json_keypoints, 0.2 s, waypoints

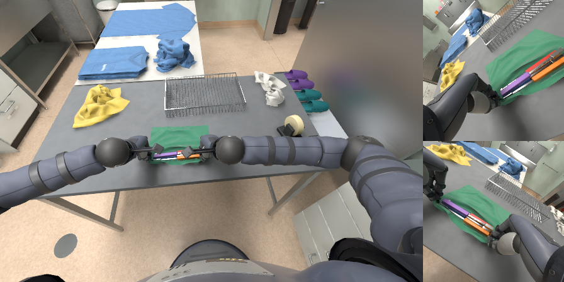R 454 -12 878, -2 21 -98, 99 11 0, 0, tips 16 42 125, 21 53 126, 4 47 125, -13 47 121, -28 49 109. L 476 192 872, -2 0 -100, -100 0 2, 0, tips 15 -40 125, 22 -51 126, 4 -49 126, -13 -47 121, -28 -49 109. Base. Head -6 54. Camera 123 -7 1437, 58 -6 -81, -10 -99 0
{"right": {"points": [456.5, -36.7, 995.5, 443.8, -13.1, 878.1, 463.7, -10.9, 878.0], "thumb": [15.5, 41.9, 124.8], "index": [21.5, 52.7, 126.3], "middle": [3.8, 47.4, 125.3], "ring": [-12.9, 47.1, 121.4], "little": [-27.6, 48.8, 109.5]}, "left": {"points": [478.9, 192.5, 992.0, 466.4, 192.3, 872.2, 486.4, 192.2, 871.8], "thumb": [15.2, -40.3, 125.4], "index": [21.6, -51.5, 126.0], "middle": [4.2, -49.3, 126.3], "ring": [-12.7, -47.0, 121.2], "little": [-28.0, -49.1, 109.5]}, "base": [0.0, 0.0, 0.000], "head": [-0.102, 0.948]}

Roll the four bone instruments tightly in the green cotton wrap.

{"right": {"points": [457.4, -37.5, 996.4, 444.8, -14.1, 878.9, 464.7, -12.0, 878.9], "thumb": [17.1, 65.5, 114.5], "index": [20.2, 38.6, 120.3], "middle": [4.7, 40.9, 121.8], "ring": [-12.8, 47.8, 121.9], "little": [-28.0, 49.6, 109.4]}, "left": {"points": [481.0, 193.3, 994.8, 468.6, 193.1, 875.1, 488.6, 193.1, 874.7], "thumb": [16.0, -54.9, 120.0], "index": [20.5, -43.3, 123.0], "middle": [4.7, -44.7, 123.4], "ring": [-12.7, -46.9, 121.2], "little": [-27.9, -49.8, 109.3]}, "head": [-0.105, 0.947]}
